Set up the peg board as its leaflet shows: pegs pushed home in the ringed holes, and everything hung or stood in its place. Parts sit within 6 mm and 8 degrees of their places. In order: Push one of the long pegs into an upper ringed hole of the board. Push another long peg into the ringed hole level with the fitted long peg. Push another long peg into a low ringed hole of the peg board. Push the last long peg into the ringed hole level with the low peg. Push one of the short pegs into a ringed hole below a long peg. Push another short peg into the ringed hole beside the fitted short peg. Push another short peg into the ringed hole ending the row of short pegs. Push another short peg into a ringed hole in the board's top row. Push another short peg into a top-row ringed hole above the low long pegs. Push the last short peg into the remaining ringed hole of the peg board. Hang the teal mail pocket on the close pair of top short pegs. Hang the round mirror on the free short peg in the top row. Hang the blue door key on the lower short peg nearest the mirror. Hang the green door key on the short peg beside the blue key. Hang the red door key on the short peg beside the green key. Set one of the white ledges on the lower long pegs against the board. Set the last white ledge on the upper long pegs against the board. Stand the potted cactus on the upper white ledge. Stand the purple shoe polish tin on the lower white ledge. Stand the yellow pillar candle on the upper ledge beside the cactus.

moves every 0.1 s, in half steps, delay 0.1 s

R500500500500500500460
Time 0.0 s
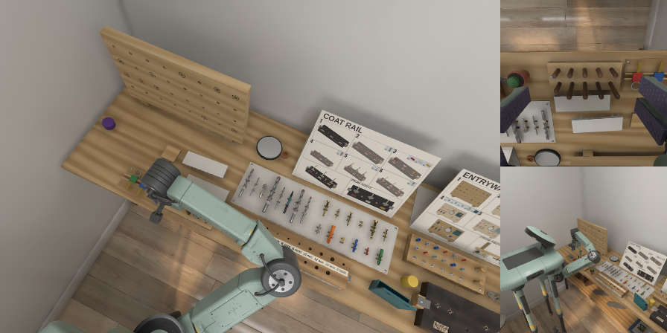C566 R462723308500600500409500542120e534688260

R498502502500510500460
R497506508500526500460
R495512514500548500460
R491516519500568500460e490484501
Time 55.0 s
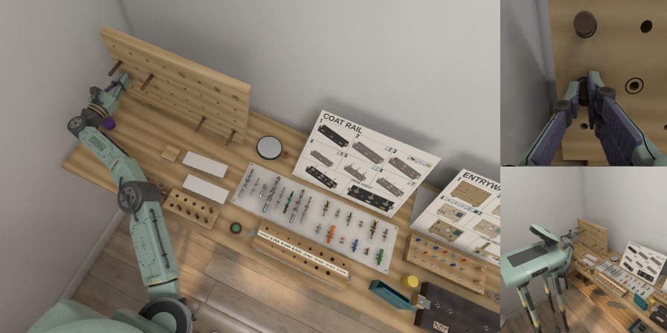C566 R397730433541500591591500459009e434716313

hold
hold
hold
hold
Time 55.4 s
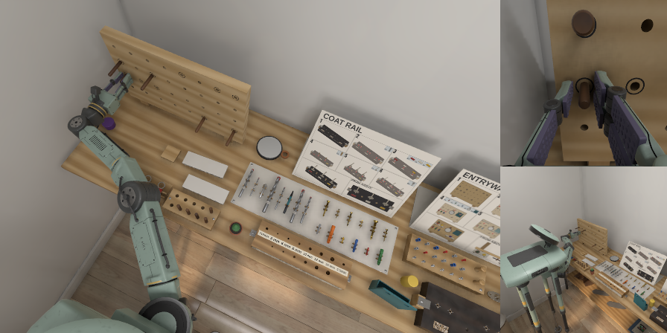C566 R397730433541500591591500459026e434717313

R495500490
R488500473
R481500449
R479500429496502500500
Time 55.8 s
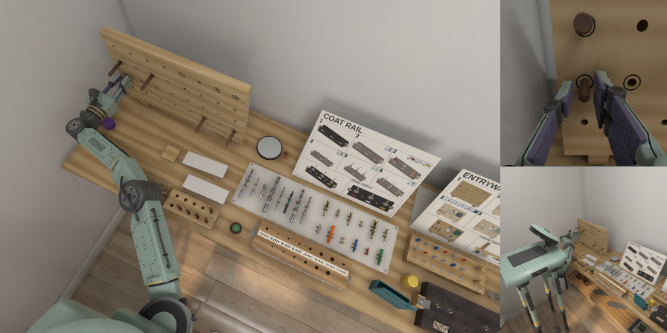C566 R395730428540500592592500460026e437713313

R492506418488502505500
R516510413479500509500
R540514411471502512500e584434500
R552514414467502514500
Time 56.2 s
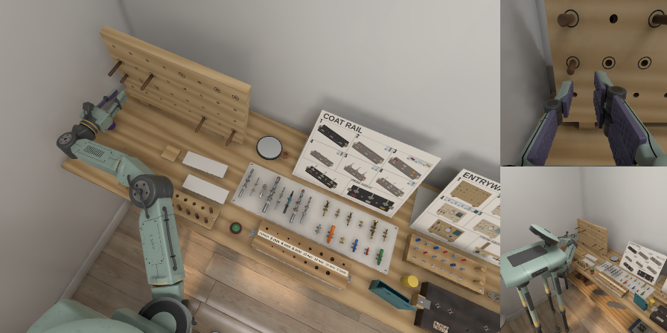C566 R397732410540515591592500460026e450701314

R554516416465502514500
R557518418463502517500
R556518416463502517500e592480492
R557516418463502515500e594500494
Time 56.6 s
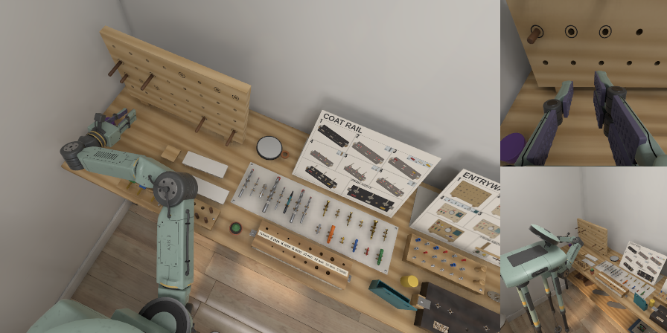C566 R408736392537540584592500460026e469693312

R558518416463502515500e592506492
R557516418465502514500
R554518416463502515500
R555518418463502515500
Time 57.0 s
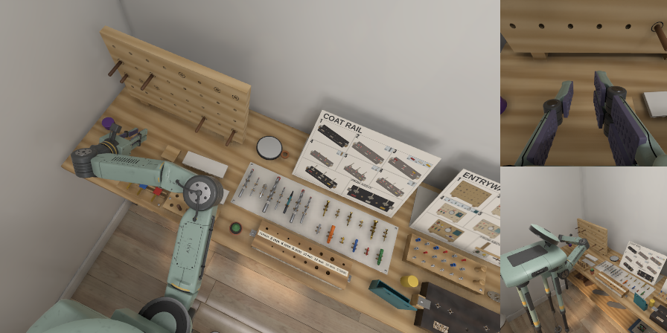C566 R420739374531564570591500459026e488694309

R555518418463500517500
R555516418463500517500
R556516416463502515500e578504465
R556516414463502515500e574508463
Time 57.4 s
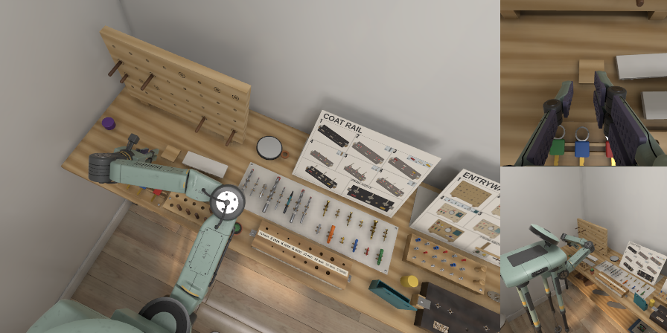C566 R431743357523582552592500460026e505696303

R554514416463502515500e572518463
R554516414463500517500
R554516416463500515500
R554516414463500515500e569520451
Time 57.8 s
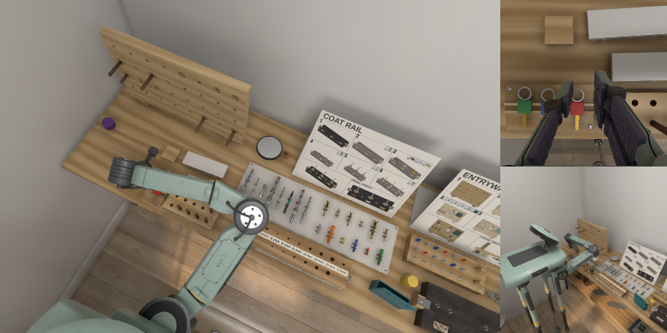C566 R442746339513595530591500460026e520701295

R553514418463500515500e564506444
R549512425467502514500e556496440
R542510433471502512500e549506449
R534508446475500510500e537516461
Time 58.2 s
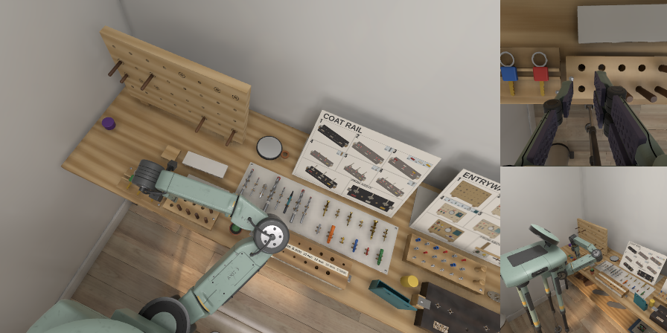C566 R453748323504600508591500459026e532701283

R523506462482500507500
R511504481490500505500
hold
hold
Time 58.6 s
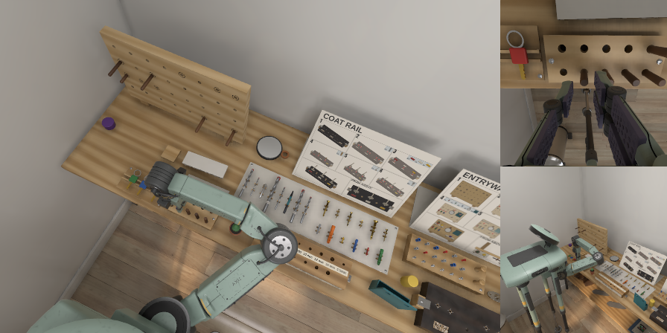C566 R456749318500600500591500459026e536704279

hold
R500512502
R500526502
R500540502
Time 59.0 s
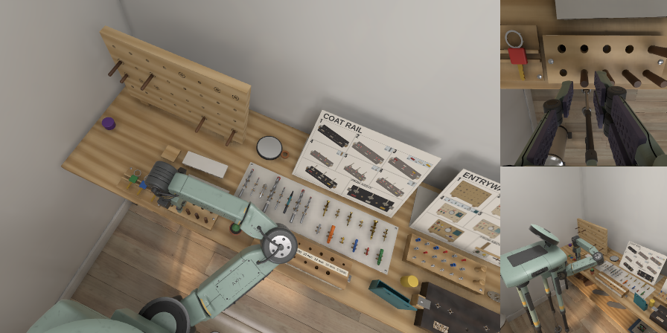C566 R456752318500600499591500459026e536705279

R500544500
R502542500
R500534500
R500518500
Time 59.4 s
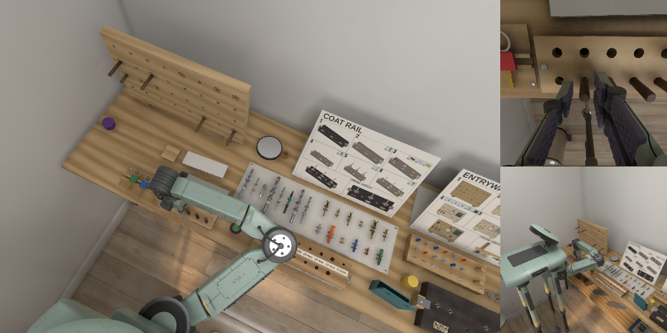C566 R456760318500600499591500459026e537709280

hold
hold
R500500500500500500474
hold
hold
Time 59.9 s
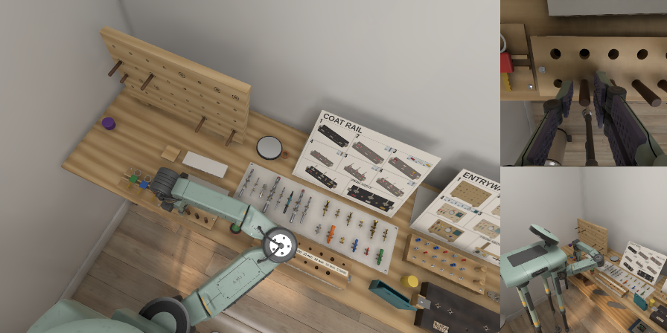C566 R456761318500600500591500459022e537709280

hold
hold
hold
hold
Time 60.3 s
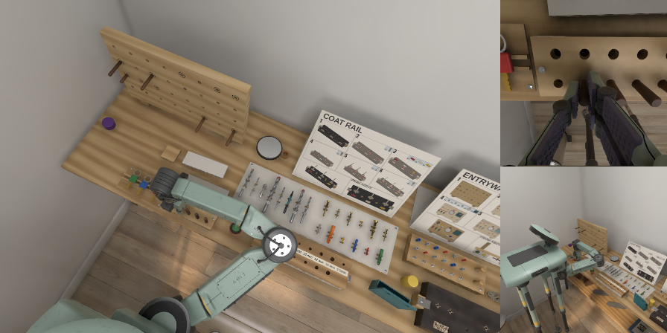C566 R456761318500600500591500459009e537709280

hold
hold
hold
R500478500
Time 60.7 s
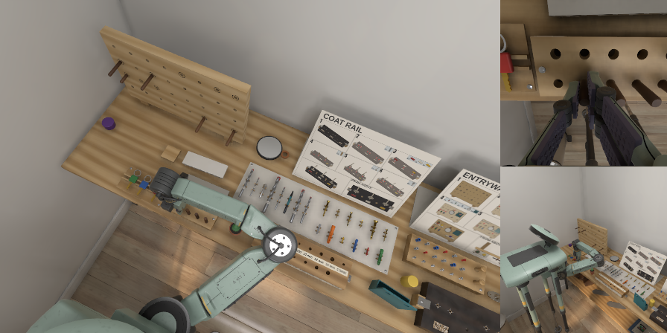C566 R456761318500600500591500459009e537709280

R498454502502500500500
R495432514506500498500
R486426529512500495500e475458516
R474444554521500491500e458456531
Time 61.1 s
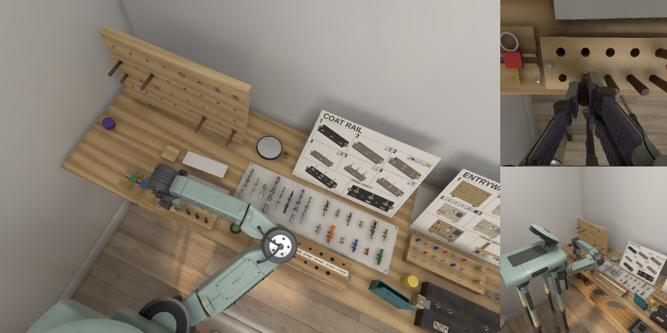C566 R455750320501600503591500459008e534702281

R463468575531500486500e448454538
R456482587537500483500e443456540
R456486589539500483500e441460540
R458488587539500483500
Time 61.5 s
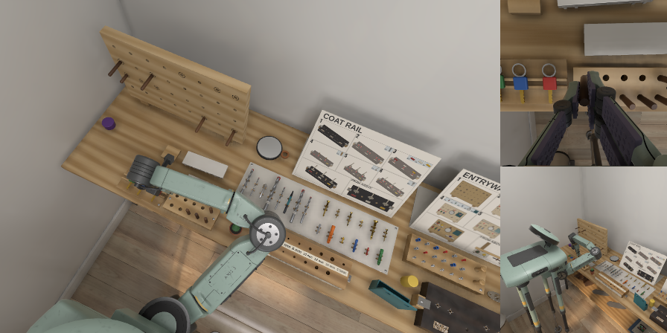C566 R447743336511596524591499459009e522693289

R458488587539500485500e443488542
R456488585539500485500e441508548
R456488587539500485500e439502542
R456488587539498483500e434490535
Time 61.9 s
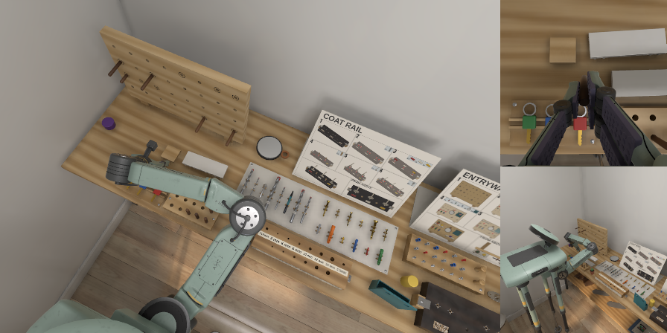C566 R438741354522585548591500459008e509691299

R458488585539498483500e436508538
R458486585539500483500e435522543
R456488587539500485500
R456488587539498483500
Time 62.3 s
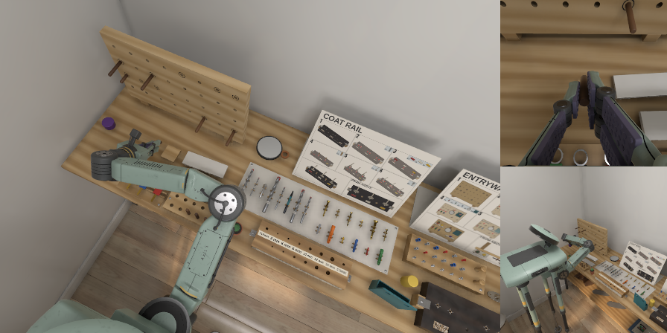C566 R429737372532566569591499459008e495693306

R456488585537498483500
R456488585539498483500
R456486587539498485500
R456486585539498483500
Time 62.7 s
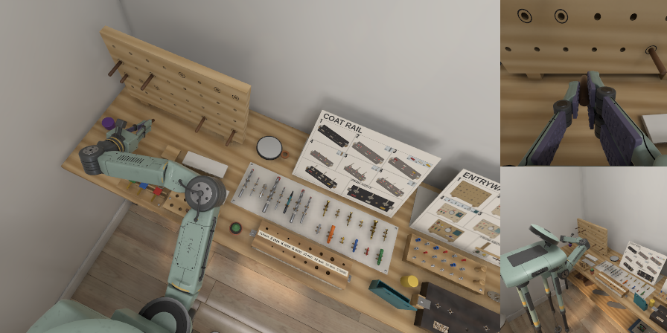C566 R420735390538541583591500459008e480695311

R456488585537500483500
R455490581537498483500e419524514
R461490575533498486500e424524509
R468490560529498488500e436528506
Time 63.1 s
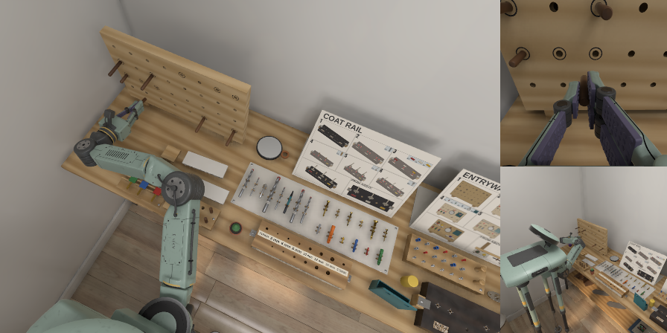C566 R411732408541514590591500459008e463700315

R475494548521498491500
R486498527512498493500
R495500510504498498500
hold
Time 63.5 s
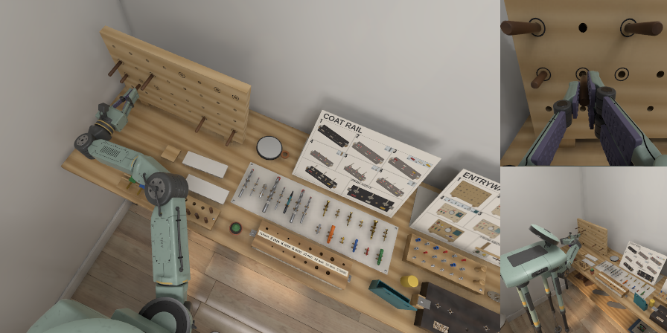C566 R407730416541500591591500459008e456704315

hold
hold
hold
R505502508
R509502515502500500500
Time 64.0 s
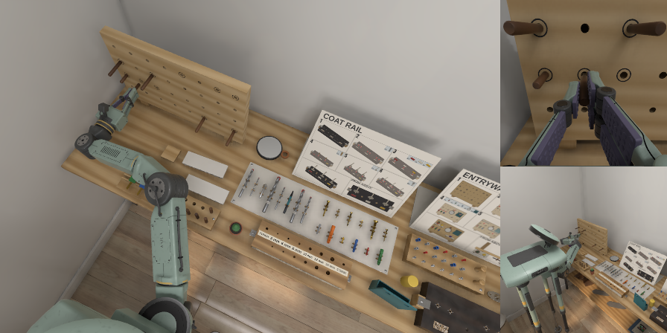C566 R407730416541500591591500459008e456704315

R511502519
R509502517
R509500521
R510500525
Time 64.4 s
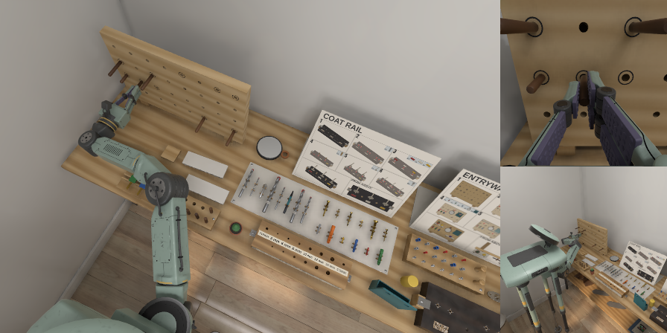C566 R409730420541499591591500459008e456706316

R512500527
R512500523
R507500518
R505500512
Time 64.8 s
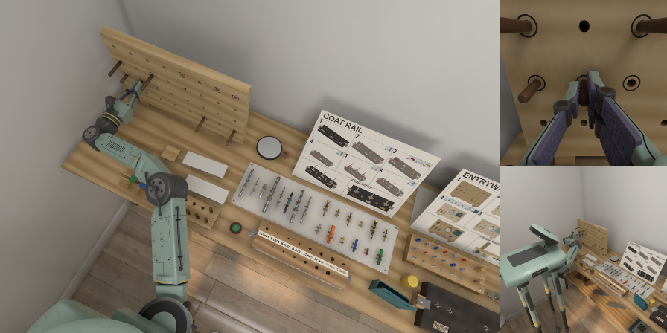C566 R411730425541500591591500459008e456708316

R502500504
hold
hold
R502500502500500500517
hold
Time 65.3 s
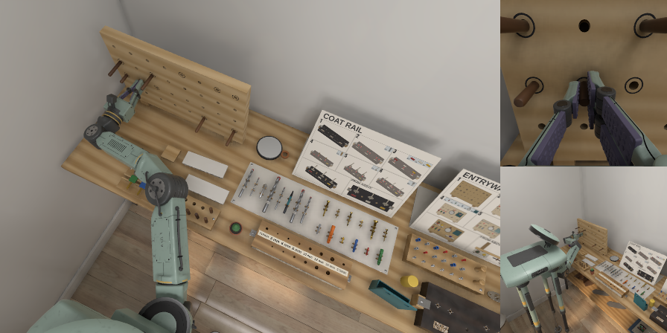C566 R412730426541499591591500459008e456708316

hold
hold
hold
hold
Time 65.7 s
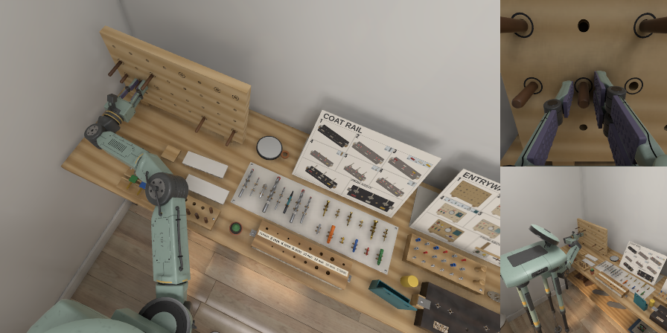C566 R412730426541499591591500459026e456708316

R495500490
R488500475
R481500451498500500500
R477502431496500502500
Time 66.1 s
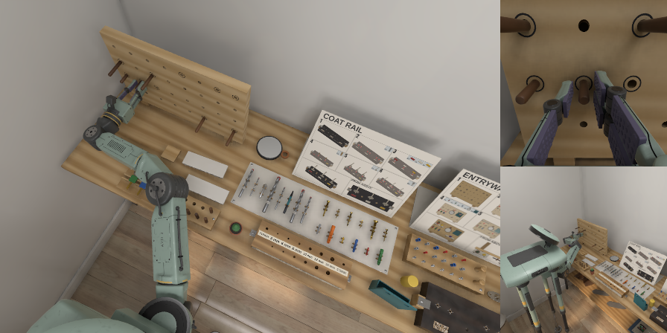C566 R410730423540500591591500460026e457706316

R490504416488500505500
R514510411479500509500e549456491
R536512411471502512500e567450485
R546516415467502514500
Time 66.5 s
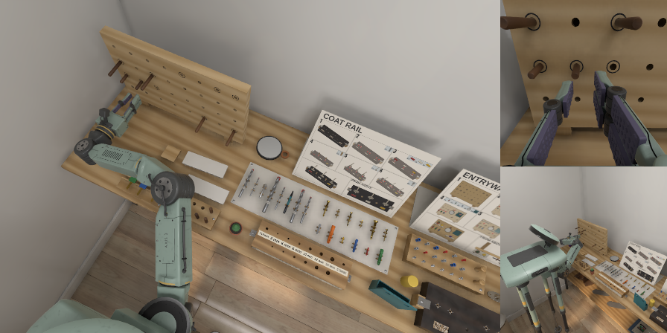C566 R410732405540511591592500460026e467698314

R551518420465502514500
R551518420463502515500
R551516420463502515500
R549518421465502514500e581504482
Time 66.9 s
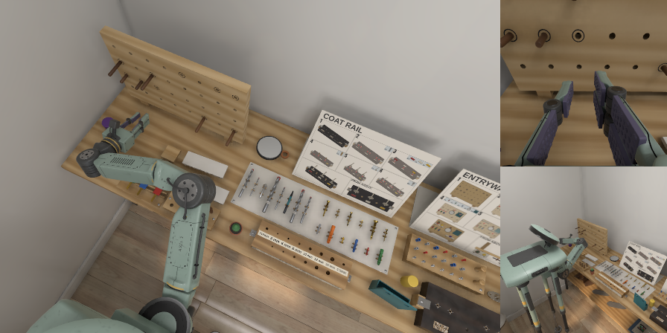C566 R420735388537537585592500460026e484692309

R551518420465502516500e585524484
R551518418463502517500e583524480
R553516418463500515500
R551516420465500514500
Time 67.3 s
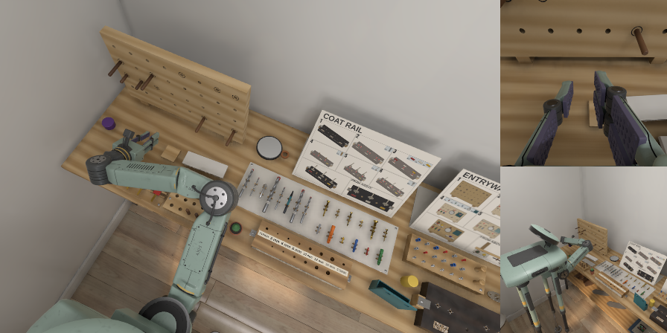C566 R430739371532561573592500460026e501696305

R551516420463502515500e570500463
R551518418463502515500e568502461
R548516417463502515500
R549516419463502517500
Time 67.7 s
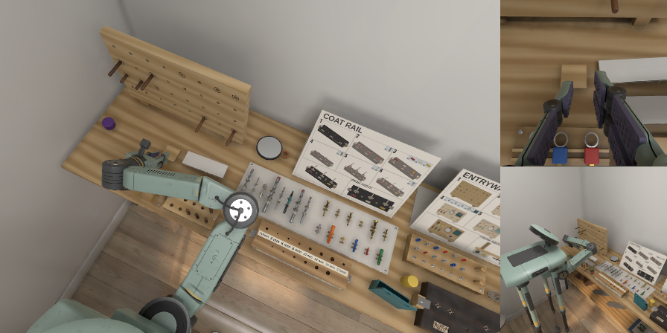C566 R441742354524580555592500460026e515697297

R551516418463500517500
R550516416463500515500e565518449
R549516419463500515500e558512446
R549514419465500514500e556498436
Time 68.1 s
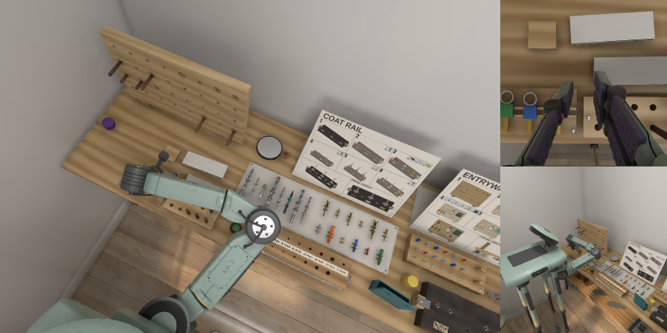C566 R451745337514593533591500460026e529701287

R547514421465500514500e554502436
R543512427467500514500e546520447
R536510437471500512500e541522453
R533510448475502510500e531500452
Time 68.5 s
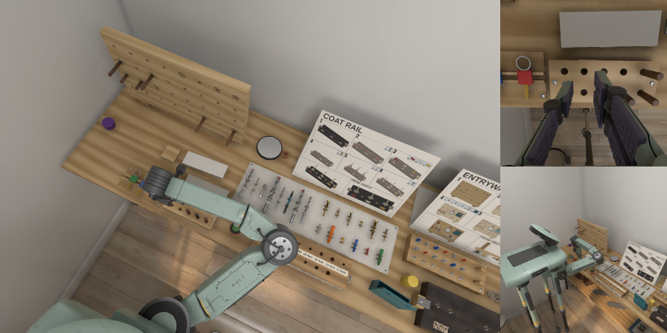C566 R460748321504599511592500460026e539704275

R522506462482502507500e519488461
R509502481e509490479
R502500496
hold
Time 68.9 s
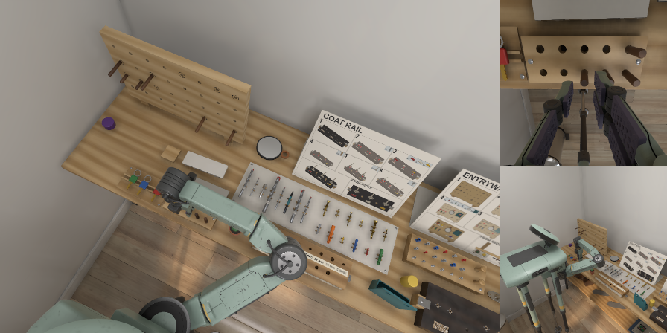C566 R464749314500600501591500459026e541702269

hold
R500514500498498500500
R500528502
R500540502498500500500
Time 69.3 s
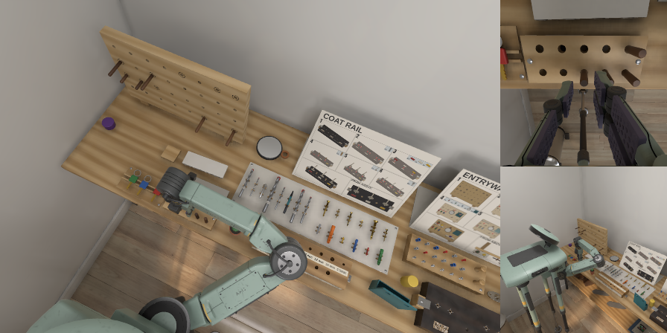C566 R464751314500600500592500460026e541704270

R500544502
R500542500
R500534500
R500518500
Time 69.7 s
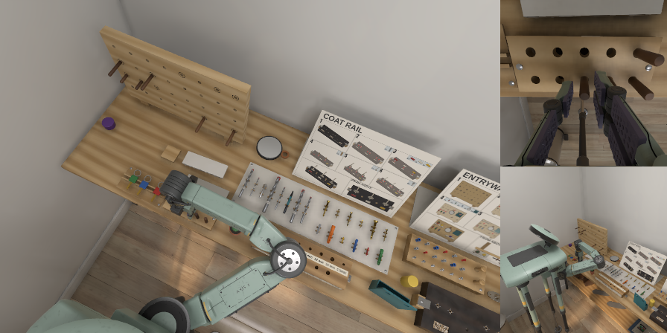C566 R464760315500600499591500460026e542707270

hold
hold
R500500500500500500474
hold
hold
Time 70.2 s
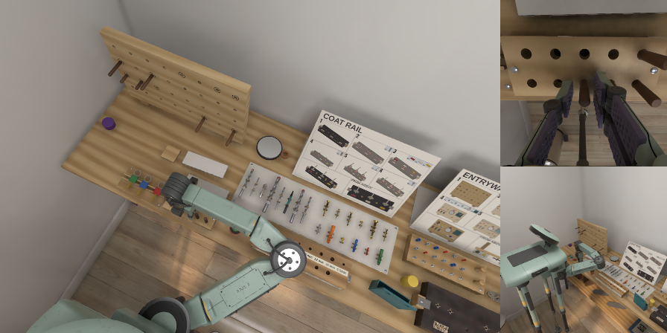C566 R464761315500600499591500460024e542707270

hold
hold
hold
hold
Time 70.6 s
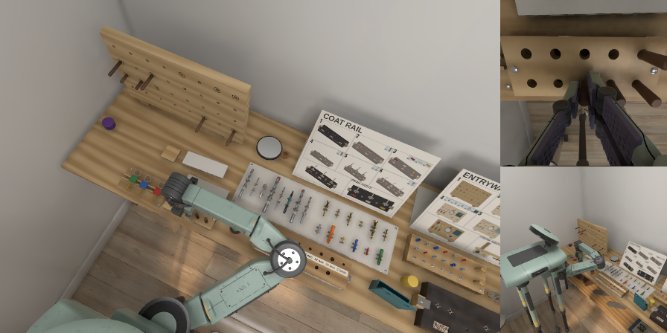C566 R464761315500600499591500460009e542707270

hold
hold
hold
R500480500
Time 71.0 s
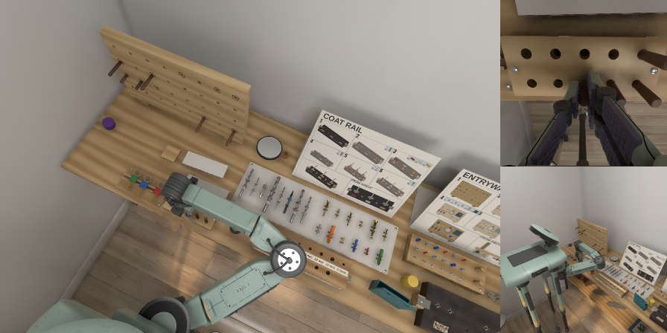C566 R464761315500600499591500460009e542707270

R500456502
R495432512506500498500
R488424529514500493500
R476440554523500488500e466454530
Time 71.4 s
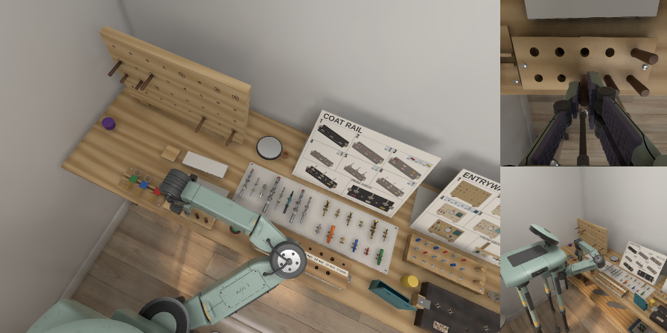C566 R463751316501600502591500459008e540700271

R467468572531500486500
R462482585537500485500
R464486585537500485500
R464488583537498483500e453486549
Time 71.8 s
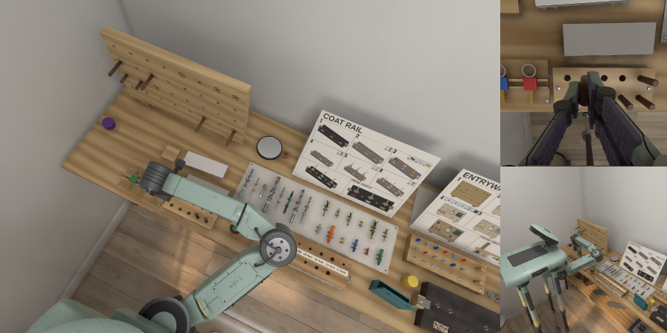C566 R457743332511596524591499459008e530692280

R464488585539498483500e454504555
R462488587539500483500e449498552
R464488583539500485500e449502548
R462486583539500485500e449512550
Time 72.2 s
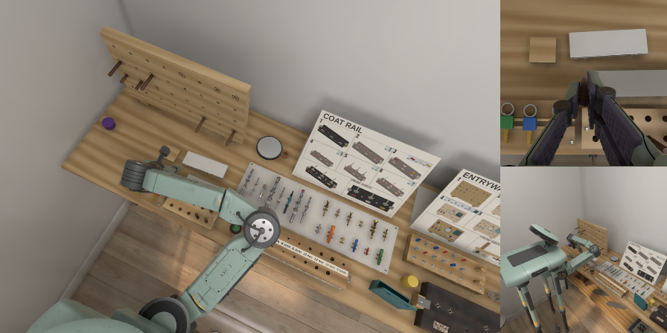C566 R449741349522585548591499459008e519691291

R462488585539500483500e445506546
R462488585539500483500
R464486583539498483500
R464486585539498483500e443514540
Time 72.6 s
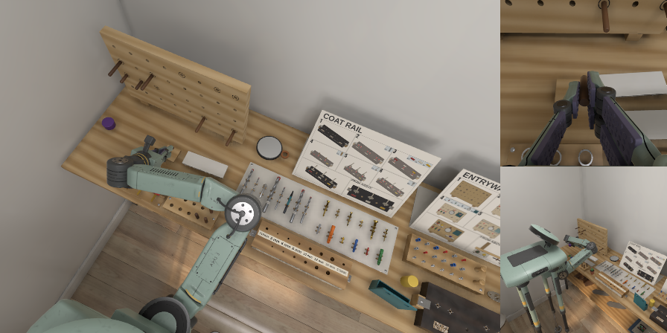C566 R441738367531566568591499459008e507691300

R462486585539498483500e443532544
R462490583537500485500
R462488583539500483500
R463486581537498483500
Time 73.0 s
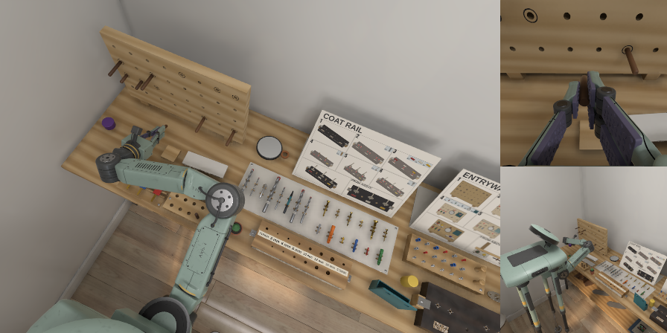C566 R433735385538542583591500458008e494696308

R463486581537498483500e429506523
R465488577535498486500e429508521
R467488570533498486500
R472490560527498488500
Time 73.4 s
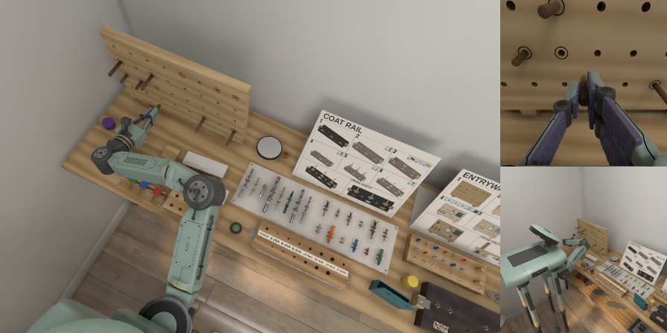C566 R426732401541515590591500459008e479698313

R479494546521498491500
R488498527514498493500
hold
hold
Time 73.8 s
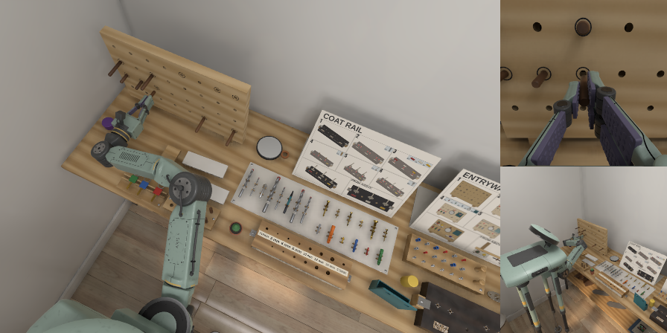C566 R422730409541500591591500459008e474701314

hold
hold
R500500500
R502500506
R507500516
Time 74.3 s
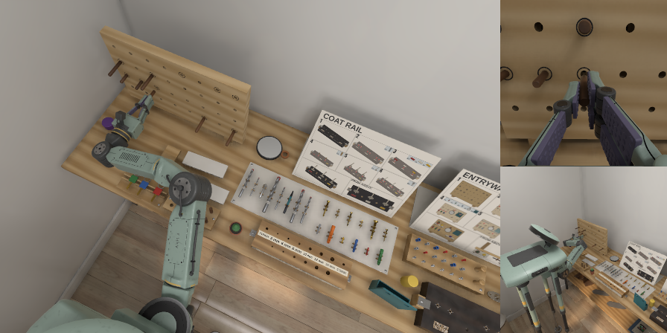C566 R422730409540501591591500460008e474701314

R509500519
R507500518
R507500520
R510500523
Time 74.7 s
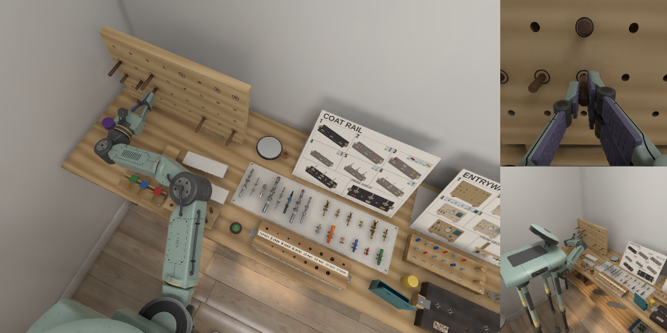C566 R424730413541501591591500459008e474702315

R512500525
R512500525502500500500
R509500521
R505500514
